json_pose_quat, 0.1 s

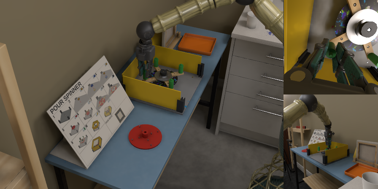R 873 -12 110, 1 0 -100, -100 4 -1, 20. Base. Camera 331 1327 1173, 30 -71 -64, -92 -38 -1
{"arm": {"position": [0.873, -0.012, 0.110], "rotation": [0.002, -0.694, 0.720, -0.002], "gripper": 0.020}, "base": [0.000, 0.000, 0.000]}

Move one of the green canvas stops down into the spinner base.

{"arm": {"position": [0.869, -0.005, 0.118], "gripper": 0.000}}
